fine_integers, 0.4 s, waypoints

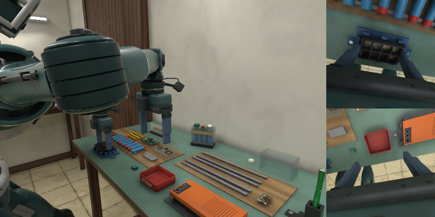R 357 -337 158, 0 0 -100, 0 -100 0, 99. L 331 1 34, 1 0 -100, 1 -100 0, 90. Base. Camera 47 -775 347, 61 77 -21, 78 -62 -3
35732,-33714,15797,-31388,16,-65,9891,33067,118,3429,31403,87,107,9029,0,0,0

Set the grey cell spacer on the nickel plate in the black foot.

35730,-33707,15801,-31457,20,-220,9891,33069,136,3397,31398,91,109,10529,22,25,0
